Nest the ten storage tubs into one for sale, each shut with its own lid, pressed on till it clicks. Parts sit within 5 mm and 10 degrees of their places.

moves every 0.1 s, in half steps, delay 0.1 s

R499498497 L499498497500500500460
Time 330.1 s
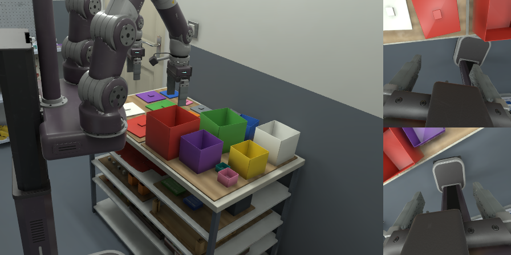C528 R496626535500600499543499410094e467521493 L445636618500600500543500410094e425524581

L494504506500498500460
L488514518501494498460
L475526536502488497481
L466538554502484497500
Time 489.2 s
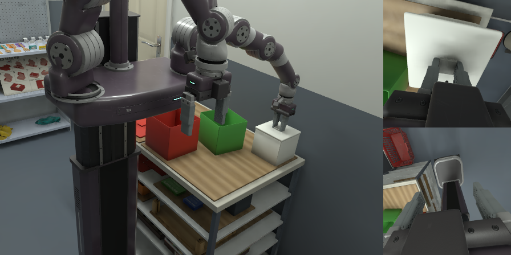C528 R515595428499600500426499433094e467491443 L611676597500600500567500426030e568577563

L498522499
L498528499
L498534499
hold
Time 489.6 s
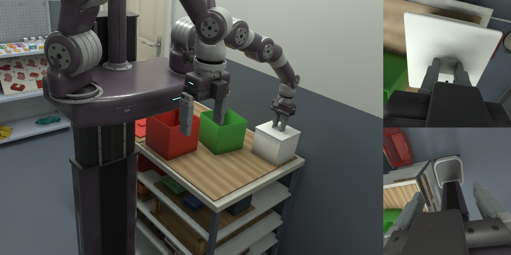C528 R515595428499600500426499433094e467491443 L611676597500600500567500426030e568578563

hold
hold
L498514499
L498494499
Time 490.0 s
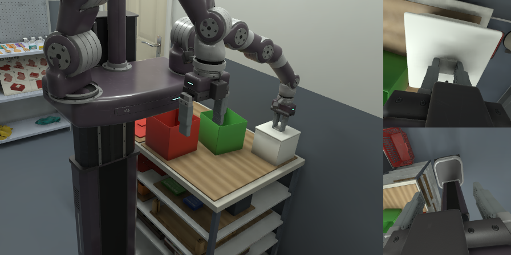C528 R515596428499600500426499433094e467491443 L611676597500600500567500426030e568578563

L498458499500500500500
L498418499
L497384501
L489372495
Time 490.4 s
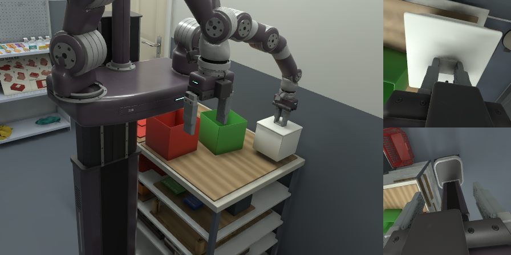C528 R517595429498600500426499433094e466491444 L612667597499600499567500426030e568568563

L483372493501502498500
L472384491500504500500
L454402486500506500500
L435418478500508500500
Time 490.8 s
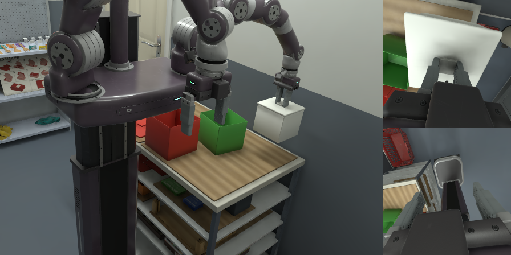C528 R515595428499600500426499433094e466491443 L607643595500600500565500424030e565545561

L415438469500510500500
L401458465499510502500
L396474461499510502500
L399484463499512502500
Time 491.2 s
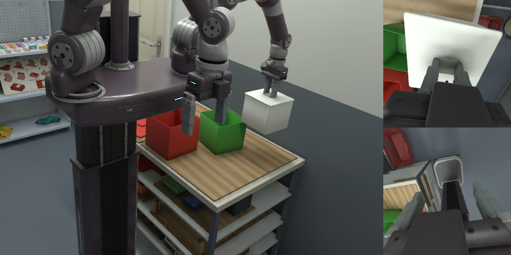C528 R515595428499600500426499433094e466491443 L589634588500600500560500420030e555526557

L411490467499510502500
L426490474499508502500
L446490480499506502500
L463490487499504502500
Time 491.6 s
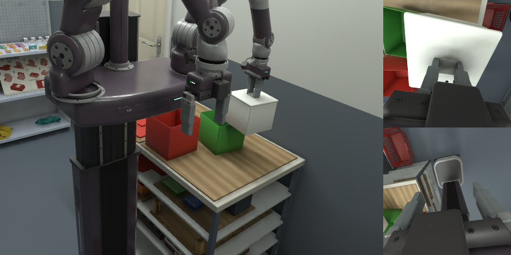C528 R515595428499600500426499433094e466491443 L571633581500600500553500415030e544516554

L480490494
hold
hold
hold
L489490512
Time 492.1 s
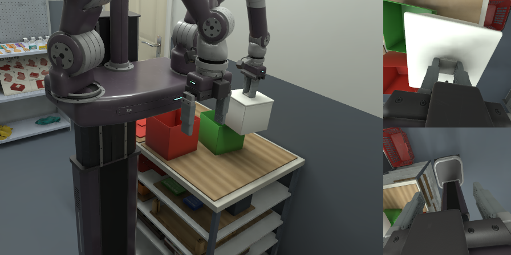C528 R516595428499600500426499433094e466491443 L568633580499600500553500415030e543516554

L477488530
L466486550
L460484562
L456482569
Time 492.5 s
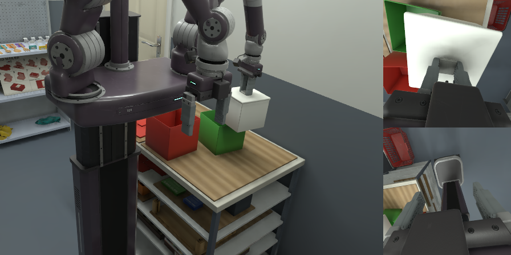C528 R516595428499600500426499433094e466491443 L564631588499600499553500415030e539516559

L454484572
L454490572
L457500567
L468514551
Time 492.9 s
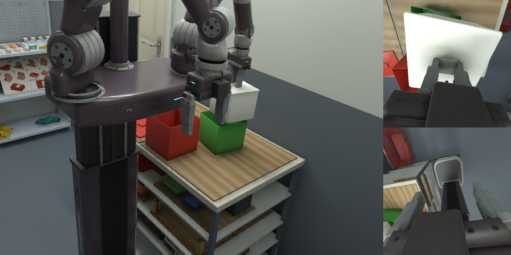C528 R515595428499600500426499433094e466491443 L555630602499600499553499415030e534518565

L479526532
L488530514
L496526502
L498522496
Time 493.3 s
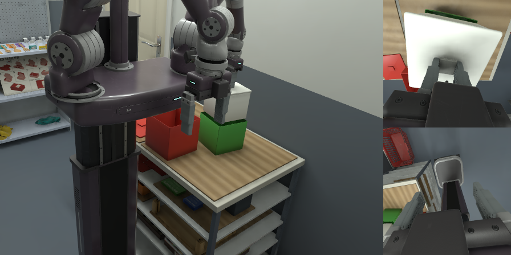C528 R515595429499600500426499433094e466491443 L550637610500600499553500415030e532524571

L498522496
L499526497
L499532497
L498544499
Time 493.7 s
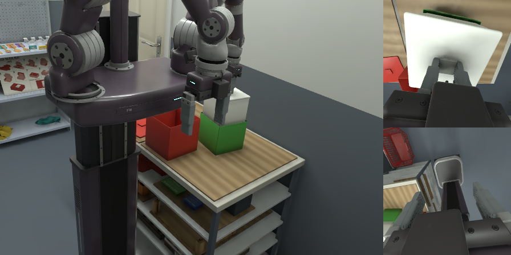C528 R515595428499600500426499433094e466491443 L550644610500600500553500415030e533529574

L498558499
L498570496
L498570496
L498560496
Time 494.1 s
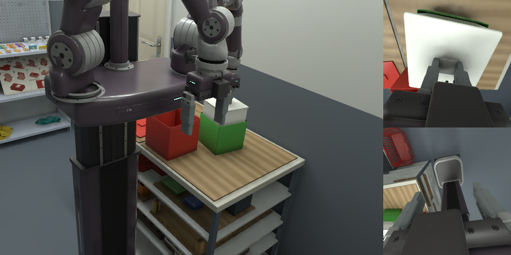C528 R515595429499600500426499433094e466491443 L550657610500600500553500415030e535540578

L498546496
L498530496
L498520496
L499514497
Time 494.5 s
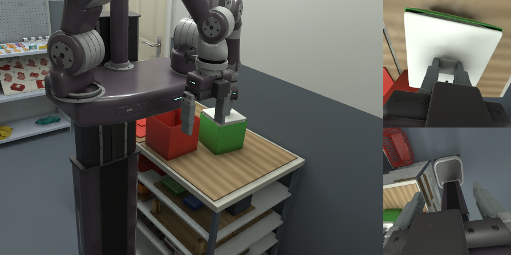C528 R515595429499600500426499433094e466491443 L550670610500600499553500415030e537550580

L499512497
L500508500
L498504499
L498498499
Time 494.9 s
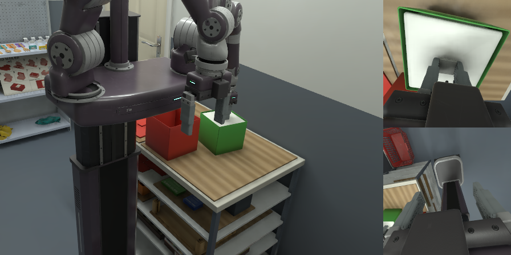C528 R515595428499600500426499433094e466491443 L550674610500600499553500415030e537554581

hold
hold
hold
hold
L499498497500500500511
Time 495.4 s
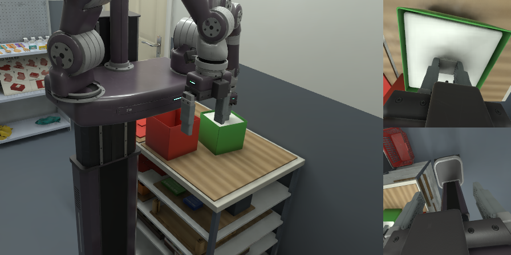C528 R515595428499600500426499433094e466491443 L550675610500600500553500415030e537555581

hold
hold
hold
L498492499
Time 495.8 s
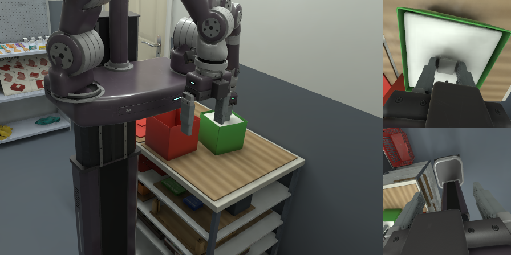C528 R515595428499600500426499433094e467491443 L550675610500600500553500415041e537555581

L498476499
L499462502500496500500
L499458509500488500500
L498466513500484500511
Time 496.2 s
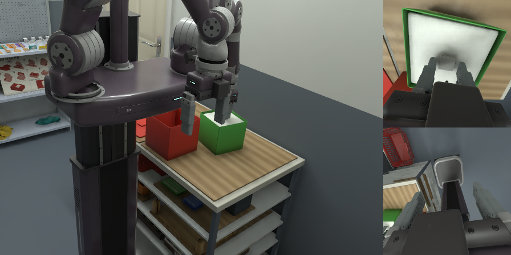C528 R515595428499600500426499433094e467491443 L550671610500600500554500416041e537551581

L499484516500482500500
L500496514500486500500
hold
L500498500
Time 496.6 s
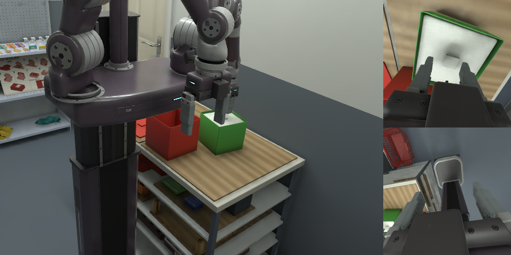C528 R515595428499600500426499433094e467491443 L550667614500600500563500423052e536549581

hold
hold
hold
hold
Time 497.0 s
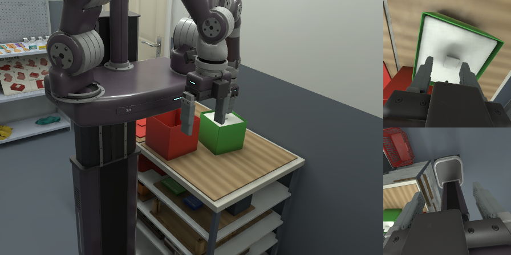C528 R515595428499600500426499433094e467491443 L550667614500600500564500423052e536549581

hold
B495500500
B487500500
B478500500
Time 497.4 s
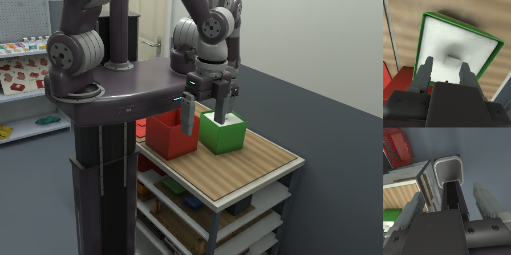C528 R515596429499600500426499433094e466491444 L550667614499600500564500423052e536549582

B470500500
B462500500
B455499500
B448499501
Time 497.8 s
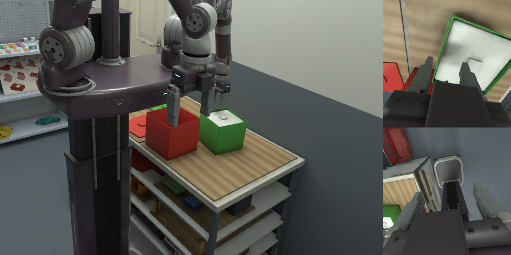C528 R505595440499600500426499433094e458491453 L540667625500600500564500423052e527549591

B443500501
B439500500
B436499500
B434499501
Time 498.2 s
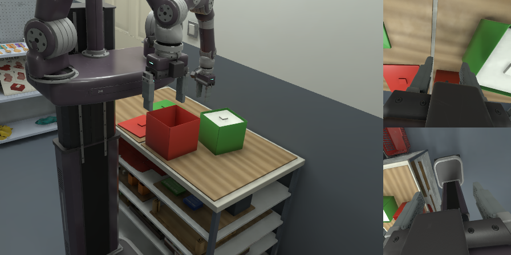C528 R488595458499600500426499433094e442491471 L523667644500600500564500423052e511549609

B433500501
B433500500
B435499500
B438499501
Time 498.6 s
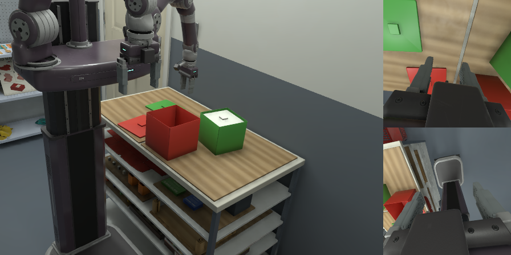C528 R466595483499600500426499432094e417491497 L501667668500600500564500423052e486549635

B442500501
B447500500
B454500500
B461500500
